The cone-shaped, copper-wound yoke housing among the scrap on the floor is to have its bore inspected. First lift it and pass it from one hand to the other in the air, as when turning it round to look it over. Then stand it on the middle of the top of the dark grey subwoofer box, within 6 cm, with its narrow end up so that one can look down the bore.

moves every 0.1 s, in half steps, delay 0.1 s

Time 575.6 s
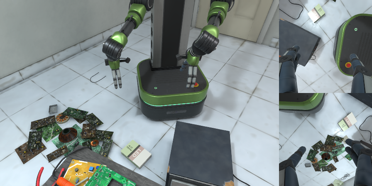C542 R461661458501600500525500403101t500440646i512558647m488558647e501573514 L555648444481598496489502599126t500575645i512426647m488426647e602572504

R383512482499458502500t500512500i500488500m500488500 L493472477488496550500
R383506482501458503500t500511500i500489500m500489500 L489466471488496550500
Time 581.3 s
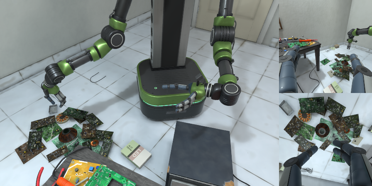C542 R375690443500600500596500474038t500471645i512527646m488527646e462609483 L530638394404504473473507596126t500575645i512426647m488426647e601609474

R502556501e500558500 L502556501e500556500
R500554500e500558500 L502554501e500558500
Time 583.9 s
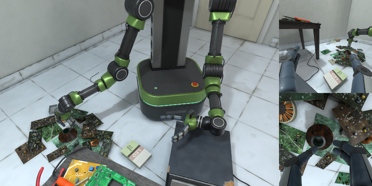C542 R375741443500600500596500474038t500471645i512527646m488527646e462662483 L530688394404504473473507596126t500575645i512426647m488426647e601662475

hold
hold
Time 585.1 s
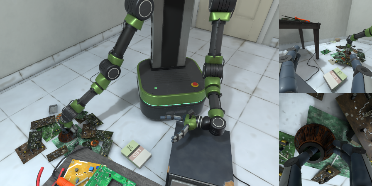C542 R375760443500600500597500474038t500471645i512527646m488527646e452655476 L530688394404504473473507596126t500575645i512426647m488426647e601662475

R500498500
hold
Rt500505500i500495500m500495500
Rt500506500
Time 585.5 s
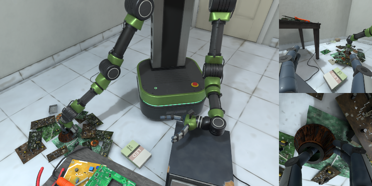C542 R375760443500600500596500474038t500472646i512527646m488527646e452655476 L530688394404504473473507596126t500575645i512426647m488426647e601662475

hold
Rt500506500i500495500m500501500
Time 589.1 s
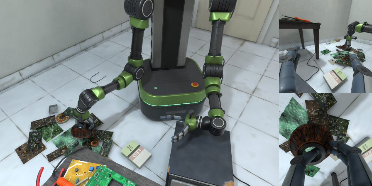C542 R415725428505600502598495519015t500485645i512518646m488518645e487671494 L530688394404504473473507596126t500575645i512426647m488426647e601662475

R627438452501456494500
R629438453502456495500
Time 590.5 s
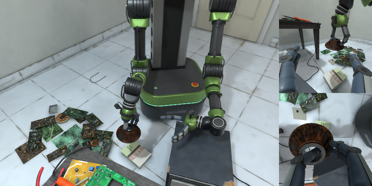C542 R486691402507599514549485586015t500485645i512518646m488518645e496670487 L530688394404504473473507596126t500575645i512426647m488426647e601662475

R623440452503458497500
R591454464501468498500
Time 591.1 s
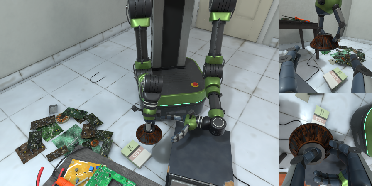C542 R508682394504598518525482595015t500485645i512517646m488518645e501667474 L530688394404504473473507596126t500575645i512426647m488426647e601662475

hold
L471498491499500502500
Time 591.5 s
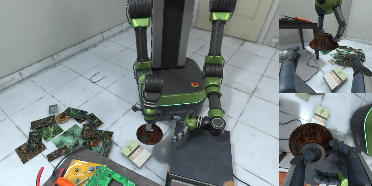C542 R508681394504598518524482595015t500485645i512517646m488518645e501667474 L528688394404503473473507596126t500575645i512426647m488426647e601662474

L417496475
L423498476
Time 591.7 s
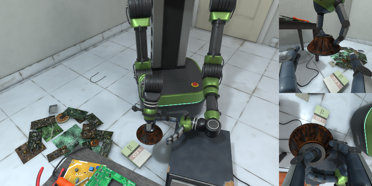C542 R508681394504598518524482595015t500485645i512517646m488518645e501667474 L521688392404502473473507596126t500575645i512426647m488426647e598660471

L430498479
L436498482
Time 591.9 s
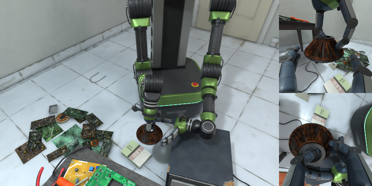C542 R508681394504598518524482595015t500485645i512517646m488518645e501667474 L515688390404502473473507596126t500575645i512426647m488426647e595657467

L443498485
L458498490
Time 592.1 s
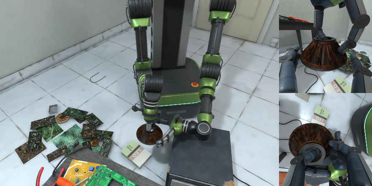C542 R508681394504598518524482595015t500485645i512517646m488518645e501667474 L510688388404501473473507596126t500575645i512426647m488426647e592655464

hold
hold
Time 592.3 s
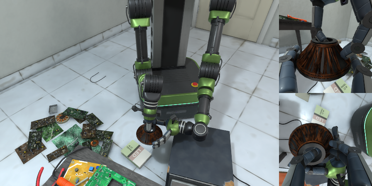C542 R508681394504598518524482595015t500485645i512518646m488518645e501667474 L507688387404502473473507596126t500575645i512426647m488426646e590652461

L497498501
hold
hold
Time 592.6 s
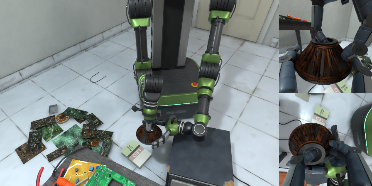C542 R508681394504598518525482595015t500485645i512517646m488517645e501667474 L506688387404502473473507596126t500575645i512426647m488425646e589652461

Lm500502501
Lt500496500i500504500m500501501
Lt500488500i500512500
Lt500489500i500509500
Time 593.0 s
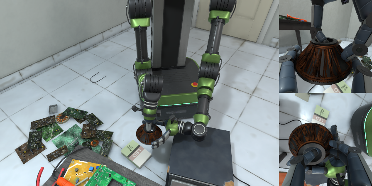C542 R508681394504598518525482595015t500485645i512517646m488517645e501667474 L506688387404502473473507596126t500573646i512428647m488425646e589652461

Lt500491504i500506503m500512504
Lt500480506i500512505m500525506
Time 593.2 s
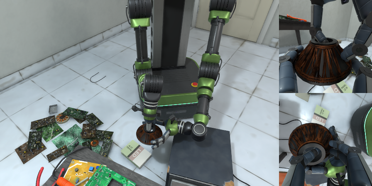C542 R508681393504598518525482595015t500485645i512517646m488517645e501667474 L506688387404502473473507596121t500568645i512435647m488424646e589652461

Lt500469507i500522506m500533507
Lt500468505m500529506
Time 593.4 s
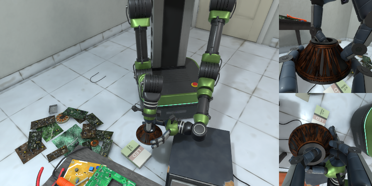C542 R508681394504598518525482595015t500485645i512517646m488517645e501667474 L506688387404502473473507596117t500567647i512436649m488428647e589652461

Lt500467503i500522502m500529505
Li500523502m500530504
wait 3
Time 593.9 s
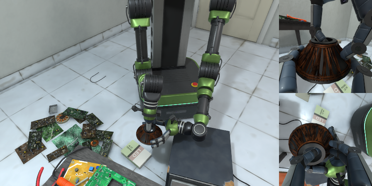C542 R508681393504598518524482595015t500485645i512517646m488517645e501667474 L506688387404502473473507596115t500565647i512437649m488429646e589652461

R502500505t500520490i500482492m500487495
Rt500507498i500494498m500496499
R503500508t500499500i500501500m500501500
R502498505t500498500i500503500m500503500
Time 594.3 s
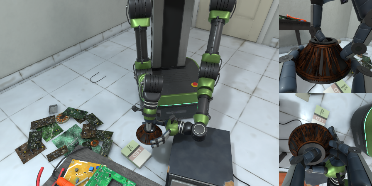C542 R508681394504598518524482595015t500485645i512517646m488517645e501667474 L506688387404502473474507596115t500565647i512437649m488429647e589652461

Rt500498499i500504500m500504500
Rt500499499i500504500
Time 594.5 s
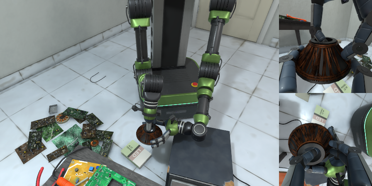C542 R508681394504598517524482595019t500482646i512518646m488518645e501667475 L506689387404502473473507596115t500565647i512437649m488429647e589652461

Ri500502500m500501500
Rm500499500
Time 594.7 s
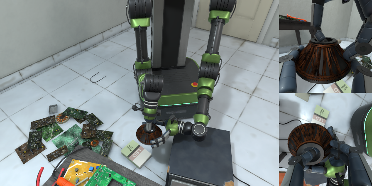C542 R508681394504598517524482595023t500480645i512520646m488520645e501667475 L506688387404502473473507596115t500565647i512437649m488429646e589652461

R500488500
R500466496
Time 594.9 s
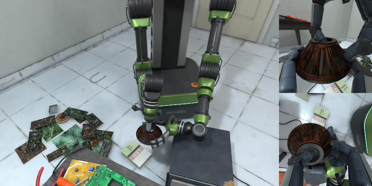C542 R508681394504598517524482595024t500479645i512521646m488520645e501667475 L506688387404502473473507596115t500565647i512437649m488429646e589652461

R497440492500502500500 Lt500470503m500531506
R491418496498504499500
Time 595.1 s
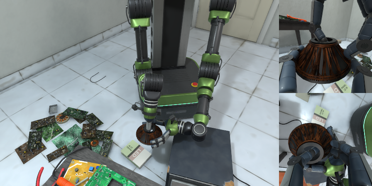C542 R508680394504598518524482595024t500479645i512521646m488520645e501667474 L506688387404502473473507596115t500565647i512437649m488429646e589652461

R473420507495514502500t500503499 L521502496501496498500
R445440519489526504500t500500499 L560506490502488496500
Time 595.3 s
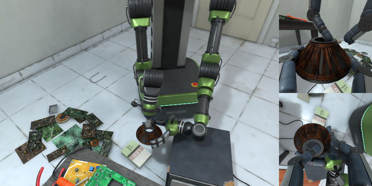C542 R507673393505598517526482595023t500480645i512521646m488519645e501665471 L506688387404502473473507596114t500565647i512437649m488429647e589652461

R439466523487530505500t500497501m500502501 L598512483503482493500
R454486519i500501501 L620514477504478491500
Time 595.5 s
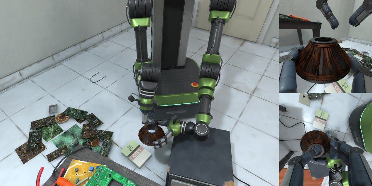C542 R505668394505599515530485594022t500481644i512521646m488519645e501665469 L509689386404503471471506596114t500565647i512437649m488429647e591653462

Rt500497501m500502501 L627516476502476490500
L630516475502474490500
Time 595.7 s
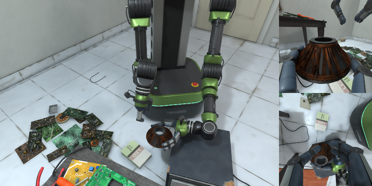C542 R500667396505599511538488592025t500478645i512521646m488520646e500666471 L518690385406505466466506594115t500565647i512437649m488429647e595657466

L632518481502474490500
Rm500501500 L631516487504474491500
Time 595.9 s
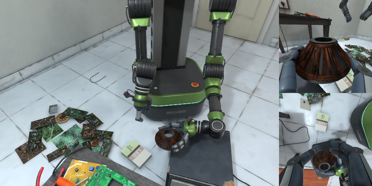C542 R499667396505599510539489591027t500477645i512522647m488521646e499666472 L531692382410509458458507591115t500565647i512437649m488429647e600660470

L631518496504474491500
L632518500504474491500
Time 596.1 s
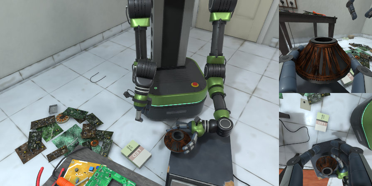C542 R499667396505599510539489591027t500477645i512522647m488522646e499666472 L542694381413512452452507588115t500565647i512437649m488429647e604662474

L630522504503474488500m500532506
L627528505503474488500
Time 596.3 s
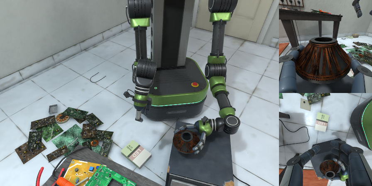C542 R499667396505599510539489591028t500477645i512522647m488522646e499666472 L552696381417515446446507584115t500565647i512437649m488429647e607664479

L609540506504476491500
L582554504502482495500
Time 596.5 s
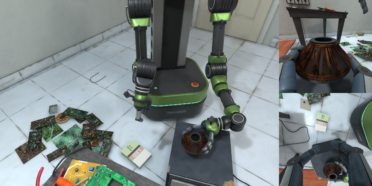C542 R499667396505599510539489591028t500477645i512522647m488522646e499666472 L563698381422518440441508580115t500565647i512437649m488429647e609666483

L549560503502488496500
L526556501
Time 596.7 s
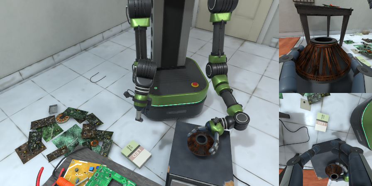C542 R499667396504599510539489591028t500477645i512522647m488522646e499666472 L569703381425520437437508577115t500565647i512437649m488429647e611667485

L511548500
L504540502
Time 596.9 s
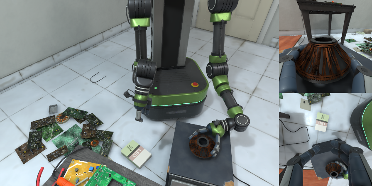C542 R499667396504599510539489591028t500477645i512522647m488522646e499666472 L571707381426520436436508576115t500565647i512437649m488429647e612667485

L499530502
L499518502
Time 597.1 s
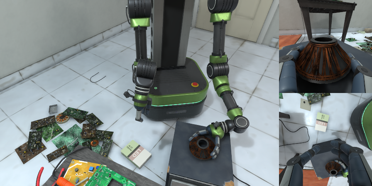C542 R499667396504599510539489591028t500477645i512522647m488522646e499666472 L571711381426520435436509576115t500565647i512437649m488429647e612666483

Lm500533506
hold
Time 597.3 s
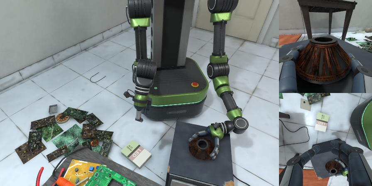C542 R499667396504599510539489591028t500477645i512522647m488522646e499666472 L571712381426520435436508576114t500565647i512437649m488429647e612666483

hold
hold
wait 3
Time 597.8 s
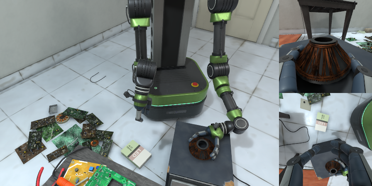C542 R499667396504599510539489591028t500477645i512522647m488522646e499666472 L571712381426520435435508576115t500565647i512437649m488429647e612666482

hold
Lt500481503i500518502m500526506
Lt500493502i500503501m500513504
Lt500514495i500482493m500489496
Lt500530486i500473489m500481491
Lt500530485i500466482m500472484
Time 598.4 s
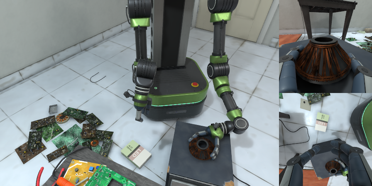C542 R499667396504599510539489591028t500477645i512522647m488522646e499666472 L571712381427520435435508576118t500567647i512434648m488428647e612666482

Li500475485m500477485
Lt500516488i500484488m500485488
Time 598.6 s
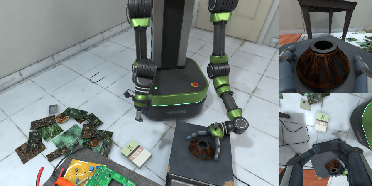C542 R499667396504599510539489591028t500477645i512522647m488522646e499666472 L571712381427520435435508576126t500587638i512413640m488413640e612666482

Lt500514488i500493494m500493494
Lt500513488
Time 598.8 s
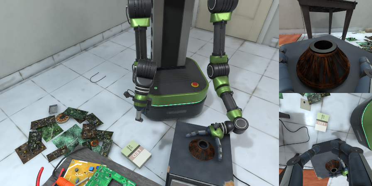C542 R499667396504599510539489591028t500477645i512522647m488522646e499666472 L571713381427521435435508576126t500594634i512403633m488402633e612666482

L507484508t500509491i500499499
L520456518
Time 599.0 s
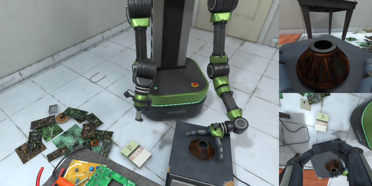C542 R499667396504599510539489591028t500477645i512522647m488522646e499666472 L571713381427521435435508576126t500603627i512399629m488398629e612666482

L535430529t500505495
R499498502 L544414538499500502500t500501499
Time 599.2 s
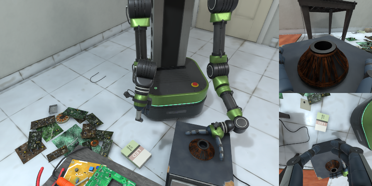C542 R499667396504599510539489591028t500477645i512522647m488522646e499666472 L572711382427521435435508576126t500604626i512399629m488398628e612666484

L547406541t500499500
L551402543t500499501
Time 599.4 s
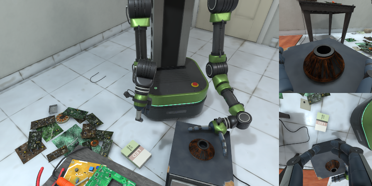C542 R499667396504599510539489591028t500477645i512522647m488522646e499666472 L576704385427521435435508576126t500604626i512398629m488398628e612668489

L552400545
L554400546
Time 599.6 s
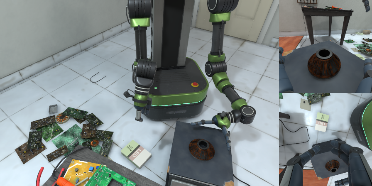C542 R499667396504599510539489591028t500477645i512522647m488522646e499666472 L580697388427521435435508576126t500601628i512398629m488398628e612669494

L545416540
L530444527
